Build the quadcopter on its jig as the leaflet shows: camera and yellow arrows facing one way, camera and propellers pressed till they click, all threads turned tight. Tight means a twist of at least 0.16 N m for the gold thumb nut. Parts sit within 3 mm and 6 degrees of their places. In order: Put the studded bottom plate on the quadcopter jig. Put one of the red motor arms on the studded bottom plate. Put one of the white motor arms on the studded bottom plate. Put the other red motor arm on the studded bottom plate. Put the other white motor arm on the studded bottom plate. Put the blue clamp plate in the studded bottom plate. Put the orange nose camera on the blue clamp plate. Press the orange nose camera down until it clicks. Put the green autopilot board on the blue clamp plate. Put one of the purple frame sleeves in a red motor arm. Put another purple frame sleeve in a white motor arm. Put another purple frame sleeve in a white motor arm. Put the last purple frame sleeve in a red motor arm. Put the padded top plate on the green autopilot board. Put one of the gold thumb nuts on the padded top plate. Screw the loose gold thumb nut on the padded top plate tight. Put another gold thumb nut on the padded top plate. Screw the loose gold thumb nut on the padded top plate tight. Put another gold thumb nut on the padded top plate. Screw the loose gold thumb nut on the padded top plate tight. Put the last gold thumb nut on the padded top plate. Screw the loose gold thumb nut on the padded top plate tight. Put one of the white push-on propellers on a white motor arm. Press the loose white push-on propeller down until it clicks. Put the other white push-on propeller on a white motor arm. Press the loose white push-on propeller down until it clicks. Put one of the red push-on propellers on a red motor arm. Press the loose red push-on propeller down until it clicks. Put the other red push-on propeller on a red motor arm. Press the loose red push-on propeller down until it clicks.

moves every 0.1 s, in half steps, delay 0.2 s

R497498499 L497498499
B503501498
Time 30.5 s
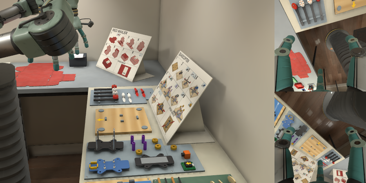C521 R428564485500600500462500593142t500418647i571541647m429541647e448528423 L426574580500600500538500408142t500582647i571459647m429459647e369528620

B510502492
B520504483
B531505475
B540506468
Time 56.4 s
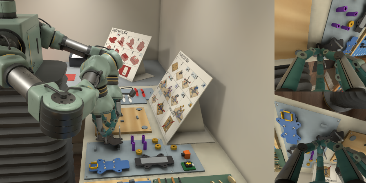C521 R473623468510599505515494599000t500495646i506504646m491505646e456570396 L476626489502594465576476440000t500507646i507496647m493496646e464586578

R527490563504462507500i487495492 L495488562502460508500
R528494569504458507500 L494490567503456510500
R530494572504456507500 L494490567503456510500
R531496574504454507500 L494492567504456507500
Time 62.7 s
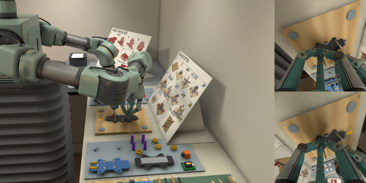C521 R494629519484598514426478564000t500494646i506504646m491505646e480571444 L477628533514598486594491534000t500507646i507496646m493496646e456580609

Rt500497500i502502500m497502500 Lt500503500i503499500m498498500
Rt500496500i503503500m497503500 Lt500504500i503498500m497498500
Rt500490500i506504500m494504500 Lt500507500i505497500m495497500
Rt500492500m496502500
Rm499500500
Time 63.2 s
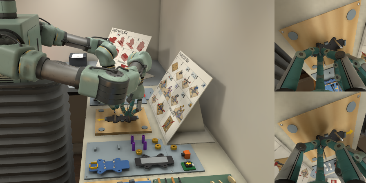C521 R494629519484598514426478564007t500491647i509506647m488507646e480571444 L477628533514598486594491534007t500511647i511494647m490494647e456580609

Rt500499500i502500500 Lm498499500
hold
hold
R499478498 L497476499
R498458496t500496500i504502500m496502500 L496458502t500504500i503498500m496498500
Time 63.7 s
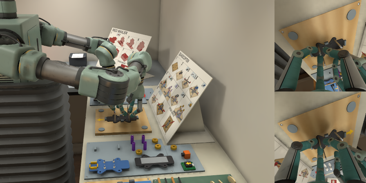C521 R494629519484598514426478564017t500483647i514508647m486508646e480571444 L477628533514598486594491534017t500517647i515492647m486492646e456581609

R500446488t500489500i510506500m490506500 L490448508t500509500i507495500m492496500
R499446473 L478456521
R500452441 L457470546i505497500
R502458408 L436482574
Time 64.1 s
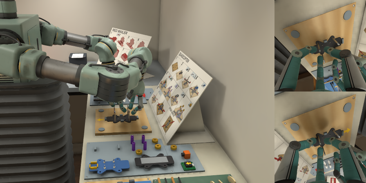C521 R494624518484598514426478564030t500476647i520511646m481511646e481568443 L476623533514598486594491534027t500522647i518489647m481489646e457578609

R502460374499498498500 L421492605501498502500
R503460352498494496500 L414496627501492502500
R503462339495488491500 L423500642501476506500
R503464334493480488500 L437502651499456510500
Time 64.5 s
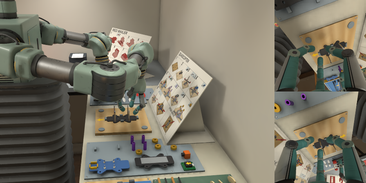C521 R494617504484598514426479563040t500472647i524514647m476514646e479563432 L467620545514598486593491534035t500525647i522487647m478487646e452575618

R503468334490474485500 L455506655499436514500
R504470336488470482500 L476508657498420517500
R503474343488468482500 L495510653501410518500
R502480358488468482500 L514510650502402520500
